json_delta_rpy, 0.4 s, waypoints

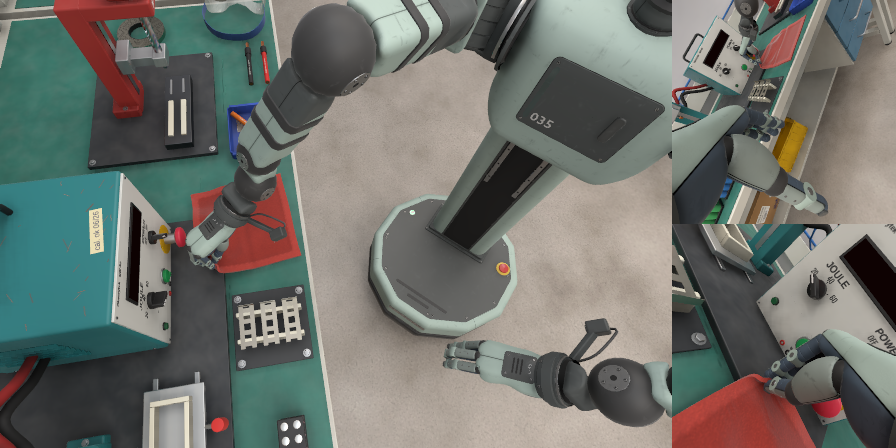R 565 -396 38, 24 -6 -97, 92 -29 25, 0, tips 13 31 105, 20 40 105, 6 40 106, -8 36 47. L 447 90 121, 0 -1 -100, -26 96 -1, 81, tips 13 10 103, 18 -89 104, 3 -89 105, -11 -90 102. Camera 637 -78 760, -35 -22 -91, -58 81 3

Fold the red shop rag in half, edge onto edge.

{"right": {"position": {"x": -21.9, "y": 18.1, "z": 31.2}, "rotation": {"roll": 0.9, "pitch": 3.5, "yaw": -15.7}, "grip": 0.01, "thumb": {"thumb_x": 6.3, "thumb_y": 40.8, "thumb_z": -26.1}, "index": {"index_x": -7.4, "index_y": -17.7, "index_z": -10.6}, "middle": {"middle_x": -3.6, "middle_y": -21.1, "middle_z": -15.4}, "ring": {"ring_x": 0.0, "ring_y": -0.6, "ring_z": 0.4}}, "left": {"position": {"x": -0.3, "y": 0.8, "z": 0.0}}}
